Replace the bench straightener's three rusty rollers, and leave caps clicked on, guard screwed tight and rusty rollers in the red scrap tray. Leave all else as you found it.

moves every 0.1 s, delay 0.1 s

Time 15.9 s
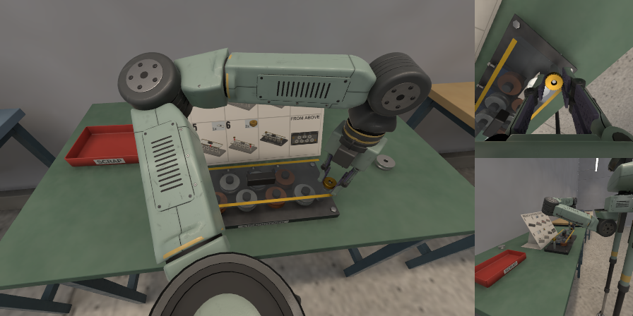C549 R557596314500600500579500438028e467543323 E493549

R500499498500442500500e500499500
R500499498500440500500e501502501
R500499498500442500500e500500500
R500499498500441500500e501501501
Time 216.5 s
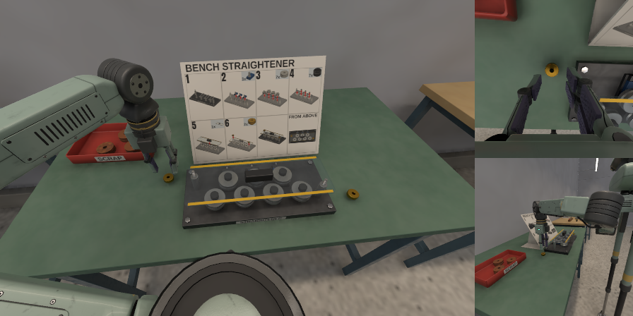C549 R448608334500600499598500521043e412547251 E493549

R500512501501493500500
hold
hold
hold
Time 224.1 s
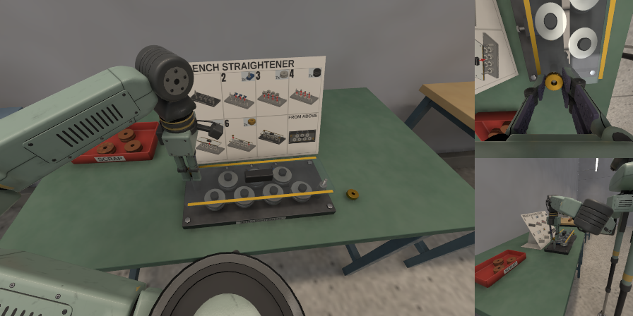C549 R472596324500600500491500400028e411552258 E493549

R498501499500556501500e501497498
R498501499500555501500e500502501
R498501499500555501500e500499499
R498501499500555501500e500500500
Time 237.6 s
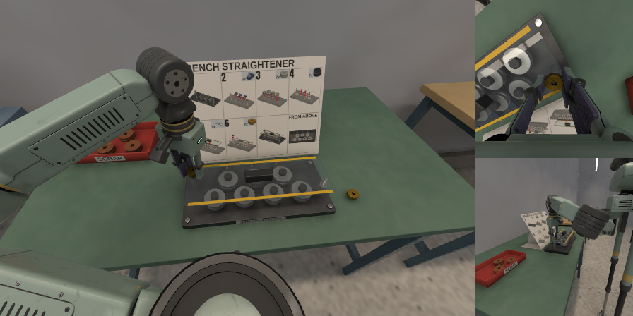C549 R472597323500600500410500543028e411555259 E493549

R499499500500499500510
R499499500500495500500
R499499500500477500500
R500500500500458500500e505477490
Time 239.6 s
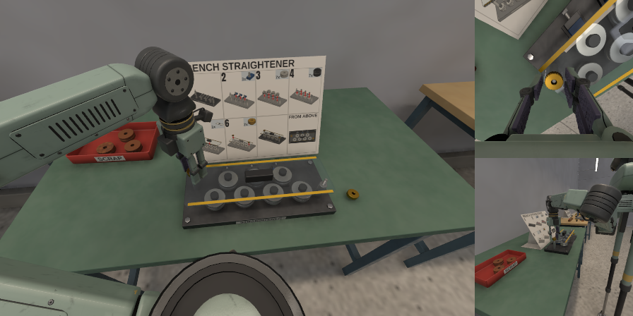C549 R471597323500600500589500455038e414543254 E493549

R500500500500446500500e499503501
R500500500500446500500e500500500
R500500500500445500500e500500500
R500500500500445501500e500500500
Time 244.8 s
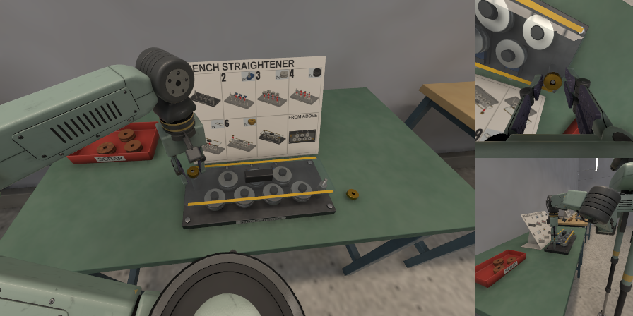C549 R471597324500600500418500443038e414543254 E493549

R500499500500442500500e499501500
R500499500500441500500e500498499
R500500500500441500500e500500500
R500501500500442500500e499504501
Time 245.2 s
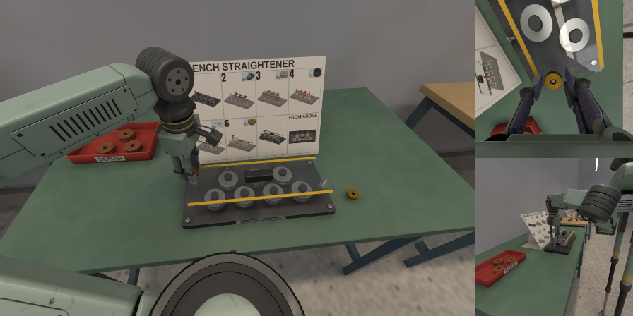C549 R472597323500600499486499401038e414542254 E493549

R500500500501443500500e500502500
R500500500501443500500e499503500
R500500500500441500500e501498499
R500500500500441500500e501498500
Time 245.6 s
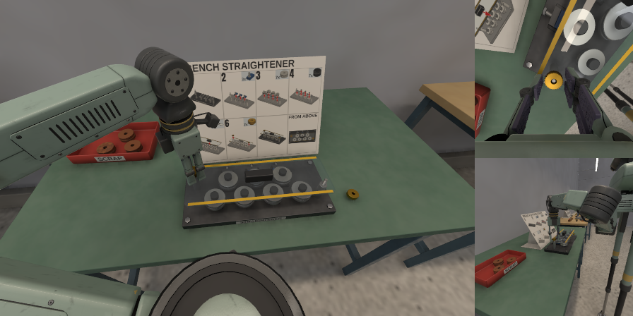C549 R471597323500600500562500422038e414543254 E493549

R500500500500441500500e500500500
R500500500500441500500e500498499
R500500500500442500500e500500500
R500499500500442500500e499504502
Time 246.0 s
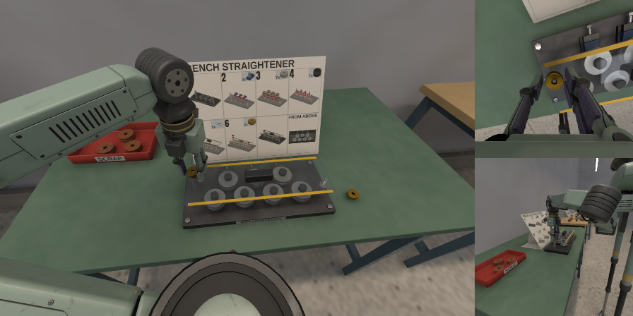C549 R471597324500600500600500504038e414542254 E493549

R500500500500442500500e500502501
R500500500500442500500e500501501
R500500500500442500500e501498500
R500500500500442500500e500499500
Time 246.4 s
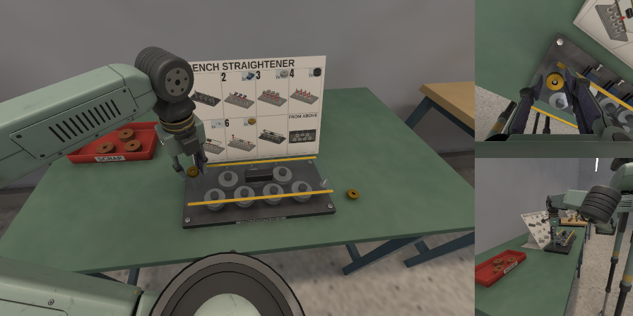C549 R471597323500600500573500568038e414543254 E493549

R500500500500441500500e500499500
R500500500500442500500e501497499
R500500500500446500480e502494497
R500500500500465500500
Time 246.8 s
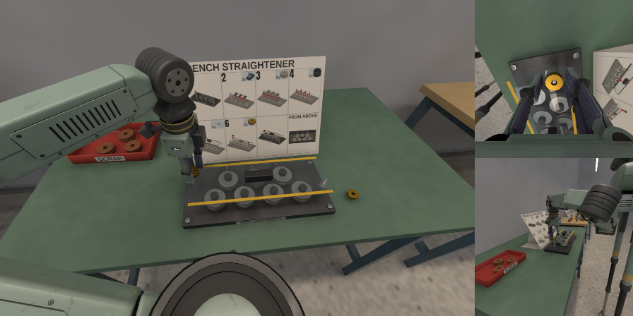C549 R472597324500600500499500600038e414542254 E493549

R500500500500491500500
R500500500500520500500e495514505
R500500500500541500500
R500500500500552500500
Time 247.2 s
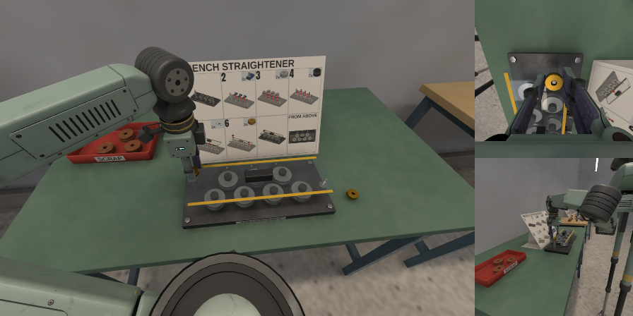C549 R471597324500600500497500600029e414542254 E493549

R500500499500555500500
R500500499500555500500e496514505
R500500499500554500500e498509504
R500500499500553500500e500500500
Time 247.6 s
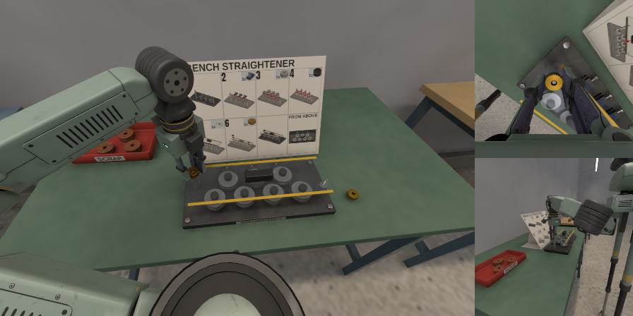C549 R472597324500600500567500574028e412552258 E493549

R500500499499554500500e500500500
R500500498499553500500e501497499
R500500498499554500500e499502500
R500500498499554500500e500499500
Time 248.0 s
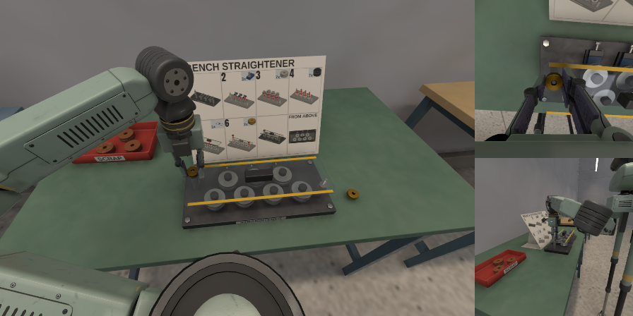C549 R472597324500600500600500498028e411552258 E493549

R499500498499555500500e501496498
R499500498500554500500e501498499
R499500498500554500500e500499498
R499500498500554501500e500501501
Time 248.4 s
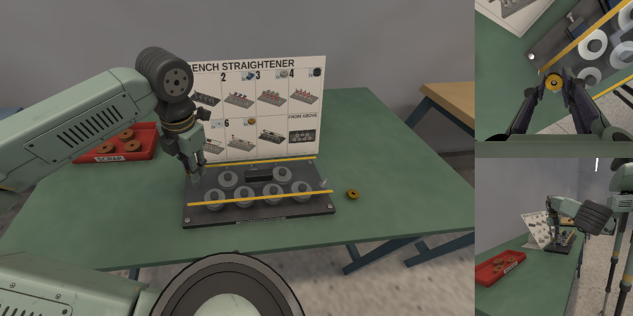C549 R472597324501600500577500436028e411552258 E493549

R499500498499554501500e501496499
R498500498500555501500e500501500
R498500499500555501500e501497499
R498500499500554501500e499503501
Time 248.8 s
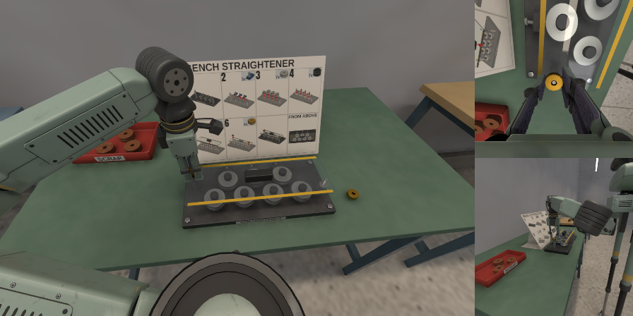C549 R472597324501600500512500401028e411552258 E493549

R498501499500554501500e501497499
R498501499500554501500e500499499
R498501499500553501500e501495497
R498500500500549501500
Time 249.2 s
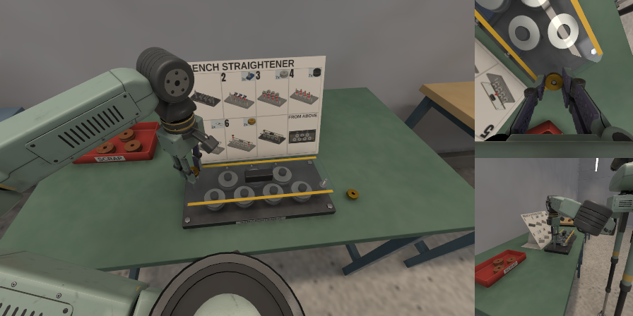C549 R472597324501600500440500420028e411552258 E493549

R498500500500543501500e500501501
R498500500500541501500e500498499
R499500499500538500500
R499500499500526500500
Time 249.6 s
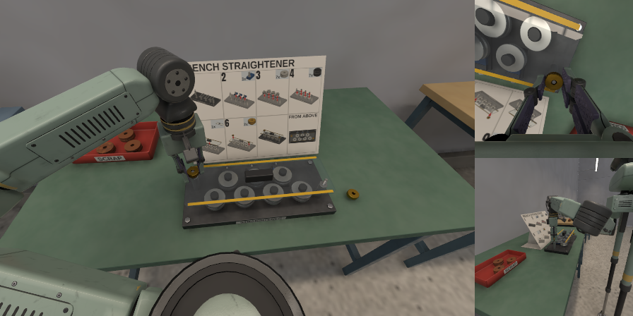C549 R472597324500600500405500467028e411552258 E493549

hold
R499499499500503500500
hold
hold
R500500500500500500500
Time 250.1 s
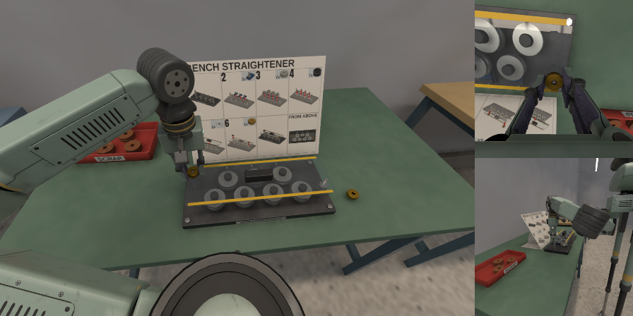C549 R472597324500600500402500483028e411555259 E493549

hold
hold
hold
R500500500500500500510
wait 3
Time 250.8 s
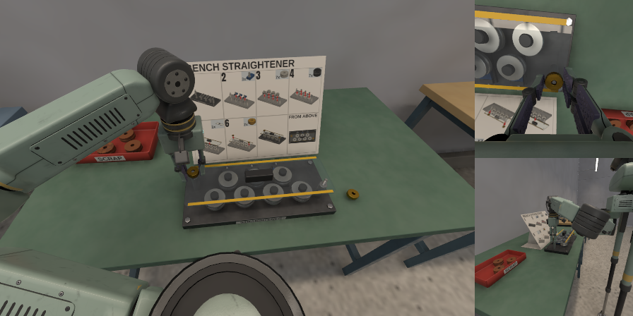C549 R472597324500600500401500483036e411555259 E493549

R500499500
R499492499e503488496
R499482499500500500504e506475491
R504471499500493500500e510466493
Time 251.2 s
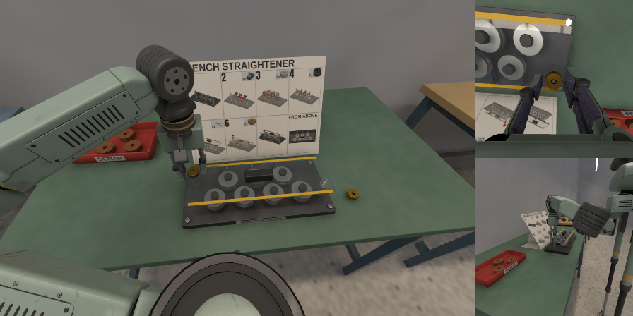C549 R472595323500600500401500483038e411553259 E493549

R512465500500484500500e513464499
R526469500500476500500e516463507
R541479499500471500500e516473522
R551492499500468500500e513490538
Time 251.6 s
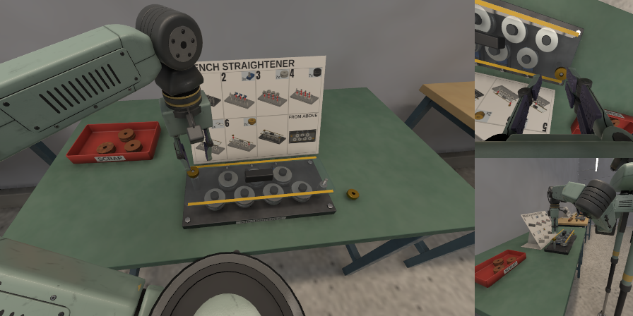C549 R479583323500600500409500460042e416539258 E493549

R556501499500467500500e513501549
R556506499500467499500e516504552
R556508498500467499500e520505554
R556509498500467499500e525506555
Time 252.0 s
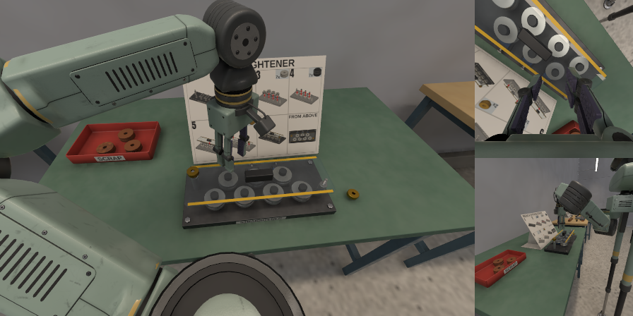C549 R504583322499600500441500419042e425536281 E493549

R556510499500467499500e531508556
R556509499500467499500e536509554
R556509499501467499500e540503547
R556509499501467500500e544504545
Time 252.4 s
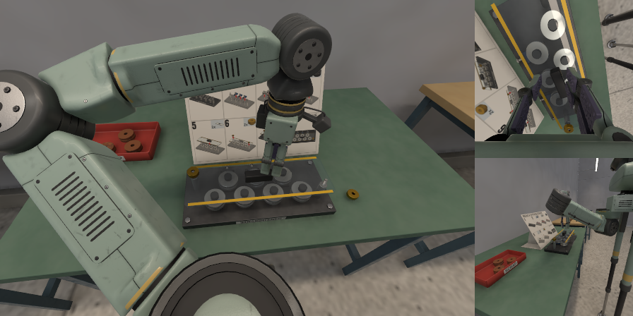C549 R527587322499600500484500401042e440538303 E493549

R556509498500467499500e548505542
R557509498500467499500e550507539
R555509499501467499500e551506533
R556509499501467499500e553506529
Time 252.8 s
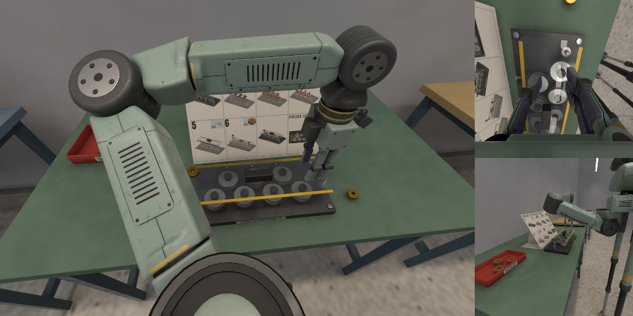C549 R547590321499600500524500403042e455539316 E493549

R556510499500466499500e554505524
R554515499500467499500e552508520
R552521499501466499500e550506515
R544530500501468499500e542518515
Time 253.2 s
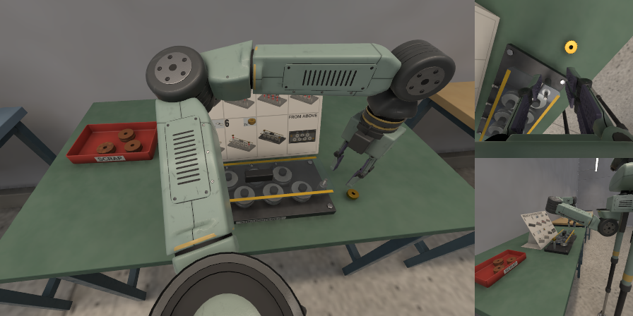C549 R570595320499600499565500424042e477542326 E493549

R533536500501470499500e531523513
R519535500500476499500
R509528501500482499500
R502516501500490499500
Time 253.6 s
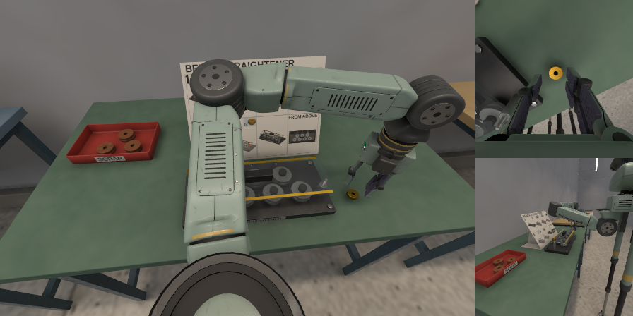C549 R582610320500600499590500457042e492549331 E493549

hold
hold
hold
R500505498
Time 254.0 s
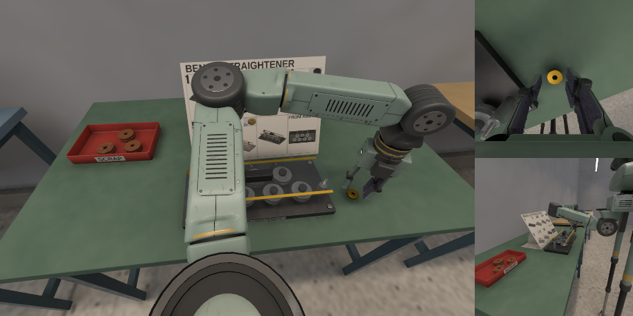C549 R582611320500600500591500460042e492550331 E493549

R500510497
R500514497
R500513499
R500510500
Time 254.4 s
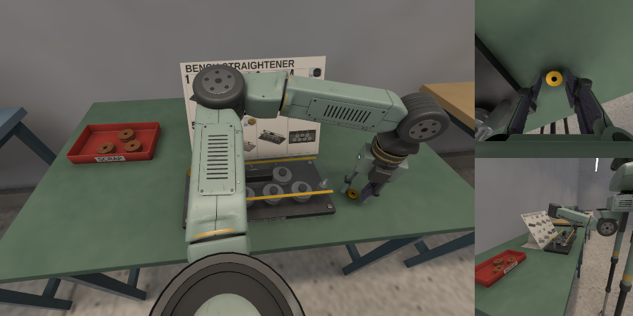C549 R582615319500600500591500459042e492551332 E493549

R500507500
hold
hold
hold
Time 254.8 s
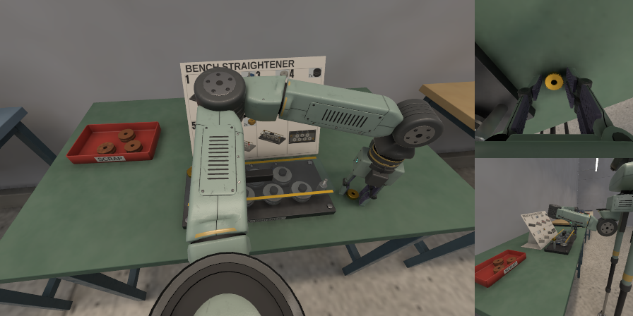C549 R582618319500600500591500459042e492553332 E493549

R500500500500500500475
hold
hold
hold
hold
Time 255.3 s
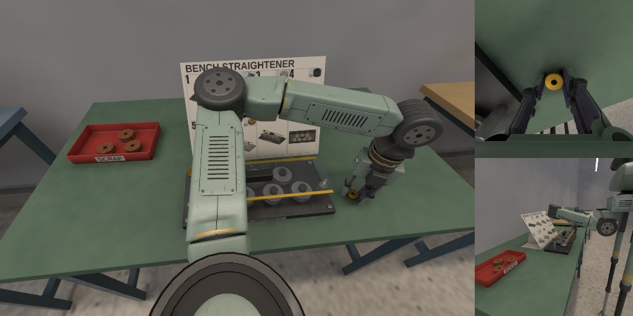C549 R582618319500600500591500459029e492553332 E493549

hold
hold
hold
hold
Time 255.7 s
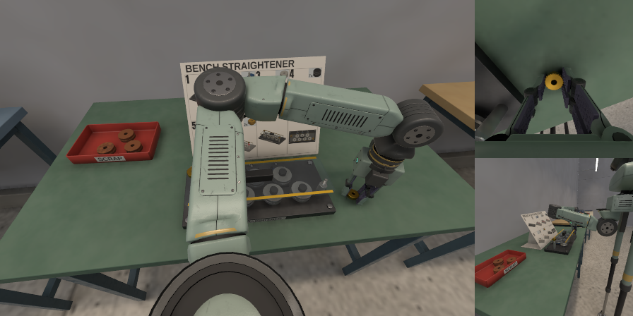C549 R582618319500600500591500459028e492553332 E493549

hold
R500491500500498500500
R499480500500494500500
R494467500501484500500
R487459500500474500500e487477491
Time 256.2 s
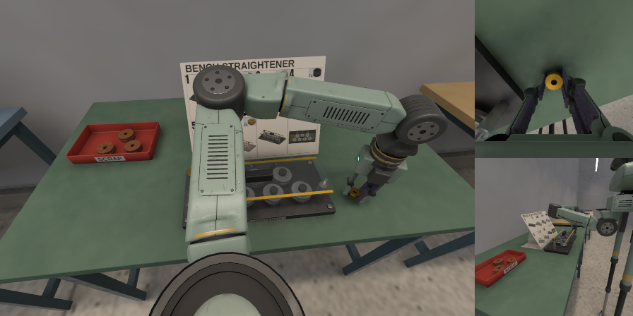C549 R582614319500600500593500463028e492551331 E493549

R477457499500468500500e478488493
R468459498500465500500e469489491
R460466497499465501500
R457472497499466501500e460488485
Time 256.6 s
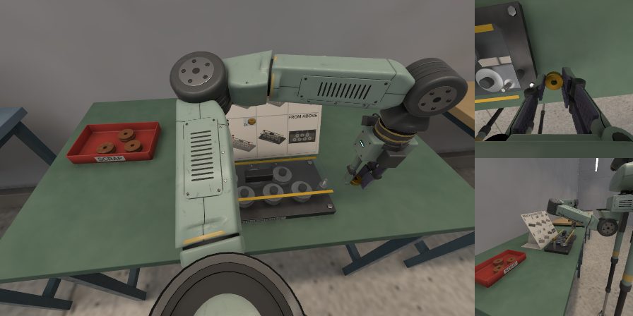C549 R571596318501600501600499509028e479541326 E493549

R460482497499471501500e464501490
R467491498499476501500e470505492
R480503499499482501500
R491510499500488501500
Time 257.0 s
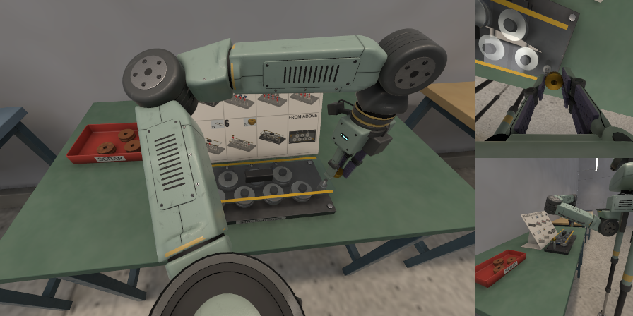C549 R556589317501600500588499547028e466542322 E493549

R497509499500493500500
R499504500
R500501500500500500500
hold
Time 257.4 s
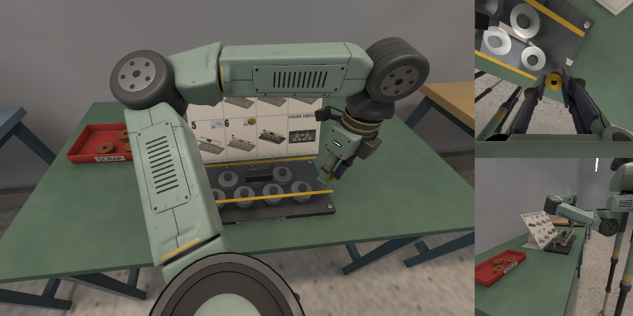C549 R555592317500600500584500554028e465542322 E493549

hold
hold
R500501500
R500503500
R500505499
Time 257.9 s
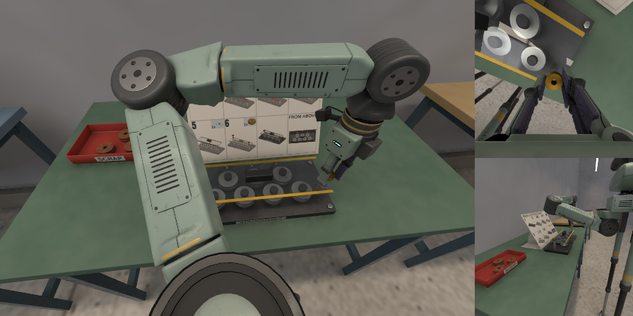C549 R555592317500600500584500554028e465542322 E493549

R499506499
R500506500
R499506501
R499507501
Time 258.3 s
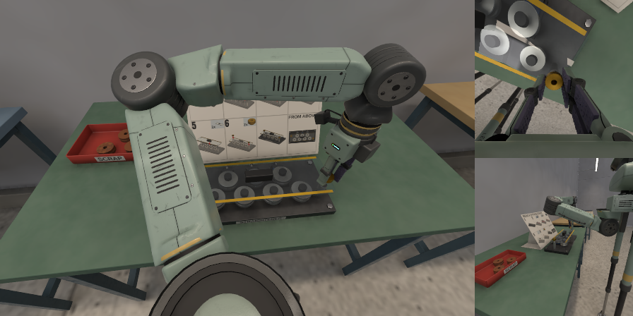C549 R555595317500600500584500554028e465543323 E493549

R499504501
hold
hold
R499501501500521500500
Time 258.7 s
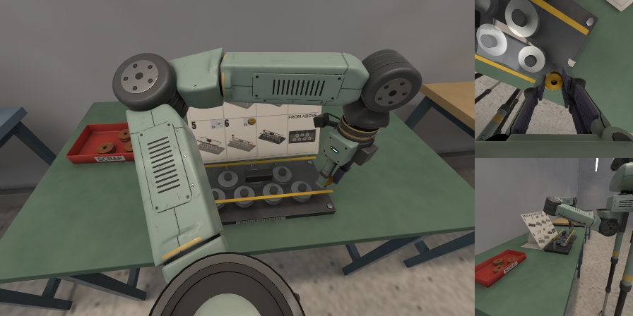C549 R555596317500600500584500554028e465543323 E493549

R499501501500542500500
R499500501500553500500e504526511
R499500501500555500500
R499500501500555500500e502508503
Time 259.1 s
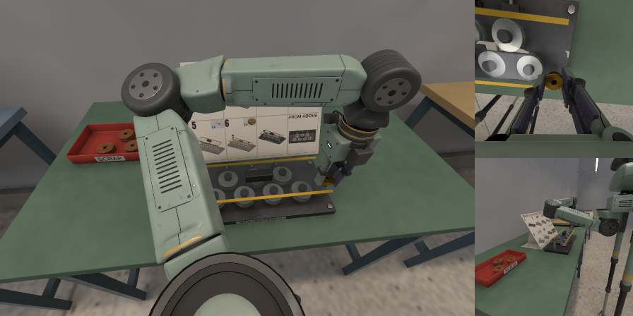C549 R555596317500600500599500510028e466549325 E493549

R499500501500556500500e500501500
R499500501500555500500e499498499
R499500501500554500500e500501500
R499500501500554500500e499497499
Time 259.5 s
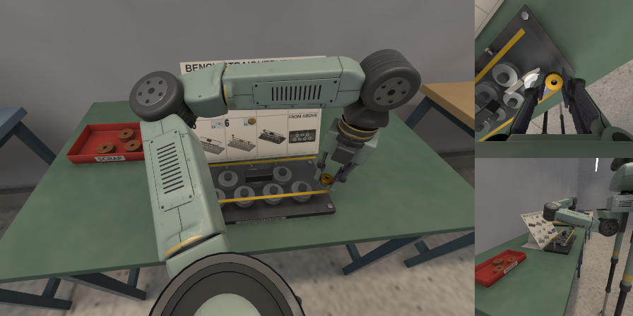C549 R555596317500600500578500438028e467552326 E493549

R500500501500555500500
R500500501500555500500e500500500
R500500501500555500500e500503501
R499500500500555500500e498495498
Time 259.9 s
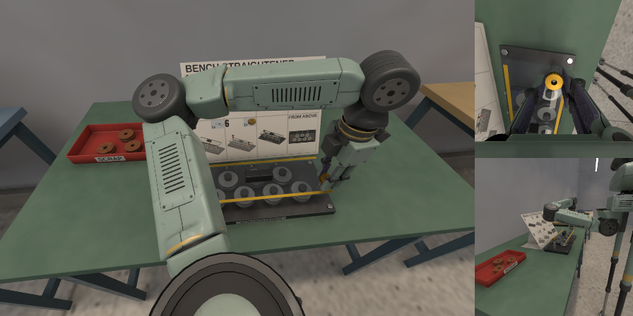C549 R555596317500600500503500400028e467552326 E493549

R499500500500555500500e500501500
R499500500500555500500e499496498
R499500500500554500500e500501500
R499500500500554500500e500497499
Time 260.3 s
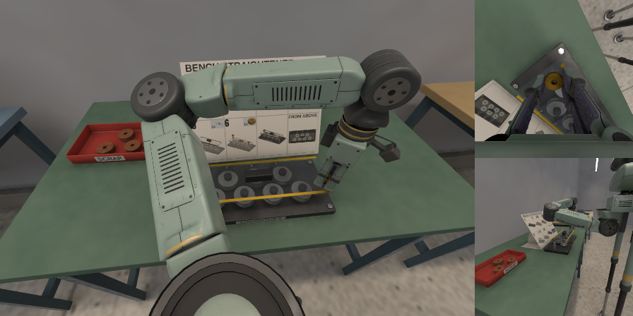C549 R555596317500600500440500420028e467552326 E493549

R499500500500555500500e501503501
R499500500500555500500e499496498
R499500500500555500500e500501500
R499500500500554500500e499496498
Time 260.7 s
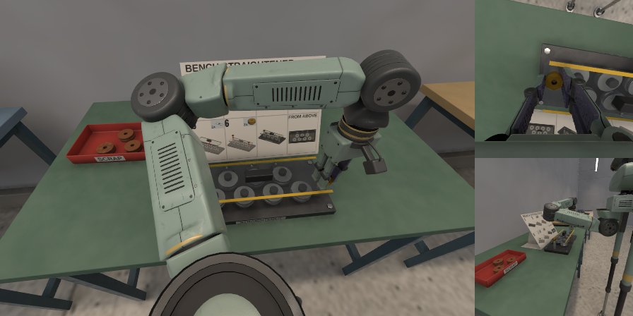C549 R555596317500600500400500494028e467551326 E493549

R499500500500555500500e500503501
R499500500500555500500e499500500
R498500500500555500500e500504501
R498500500500554500500
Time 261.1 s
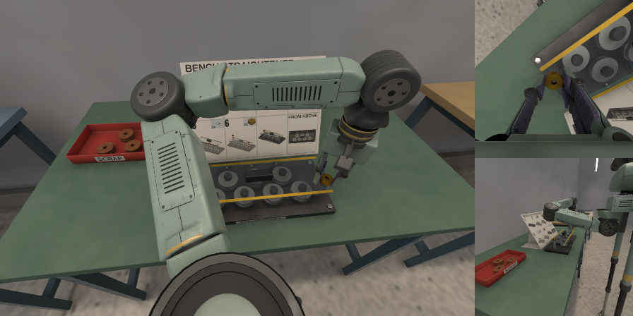C549 R555596317500600500418500558028e467552326 E493549

R498500501500551500500
R498500501500534500500
hold
hold
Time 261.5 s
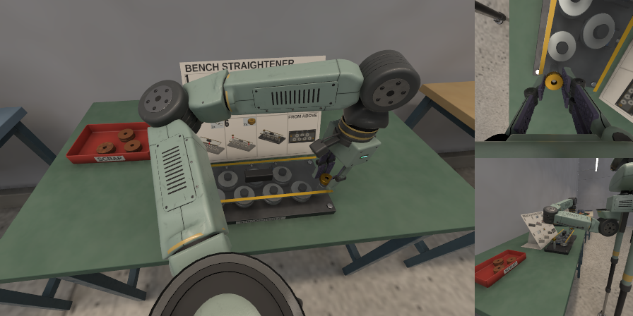C549 R555596317501600500473500596028e468558328 E493549

hold
R500500500500500500500
hold
hold
hold
R500500500500500500500
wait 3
R499500500500499500510e498495498
R499500501500494501500e495485495
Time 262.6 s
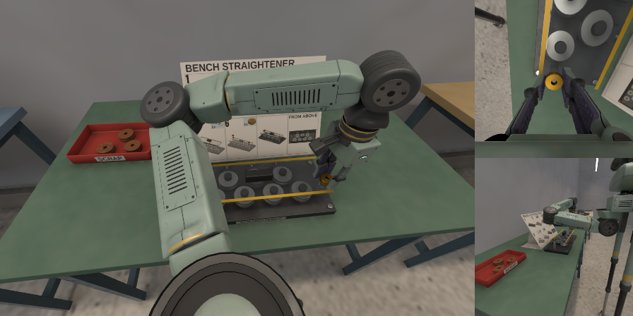C549 R555596317501600500474500596028e468558328 E493549

R499500501500476501500e493472490
R500500500500456500500
R500499500500444500500e494479491
R499500500500442500500
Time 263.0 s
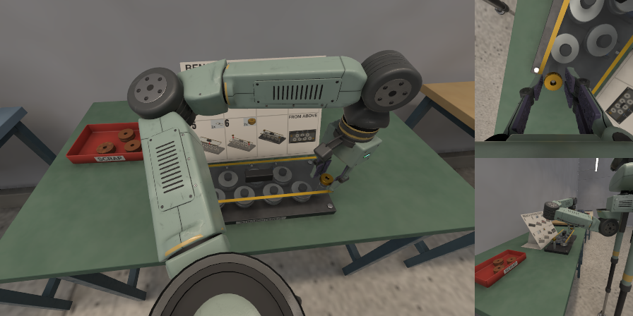C549 R555596317500600500444500583038e466549325 E493549

R500500500500441500500e497482492
R500500500501442500500e497493497
R500500500500441499500e499499499
R500500500500442499500e499502500
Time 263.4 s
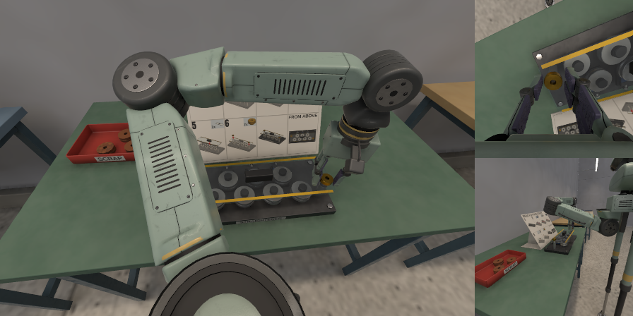C549 R555596317499600500401499516038e465543323 E493549

R500500500500443500500e500498499
R500500500500442500500e502504502
R500500500500441500500e500502501
R500500500500441500500e500502501
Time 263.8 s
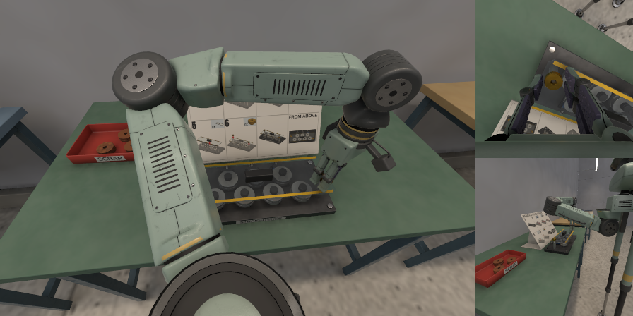C549 R555596317500600500427500431038e465543323 E493549

R500500500500441500500e499496498
R500500500500441500500e499498499
R500500500500441500500e500501500
R500500500500442500500e500501500
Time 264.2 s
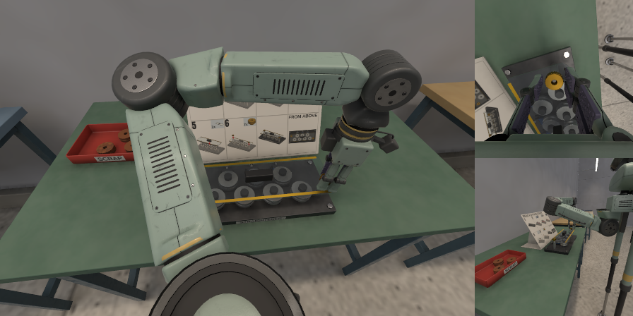C549 R555596317500600500502500400038e465543323 E493549

R500500500500442500500e501504502
R500500500500442500500e499497499
R500500500500442500500e500499500
R500500500500442500500e500498499
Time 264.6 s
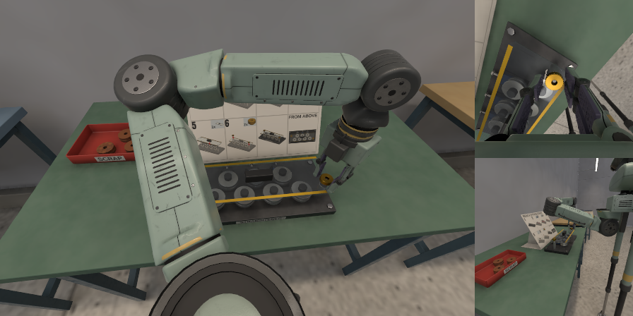C549 R555596317500600499567499426038e465543323 E493549

R500500500500442500500e500501500
R500500500500443500500e500503501
R500500500500441500500e500500500
R500500500500442500500e501502501
